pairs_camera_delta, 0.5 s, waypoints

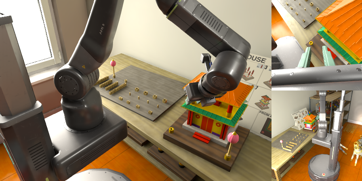R 200 35 735, -11 36 93, 98 -13 16, 28. Base. Camera 651, -2 -86 -52

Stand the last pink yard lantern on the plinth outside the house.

position x=-129 y=-79 z=+126 rotation rx=-0.2 ry=-6.4 rz=-3.7 | base forward=+0 left=+0 turn_left=+0.0
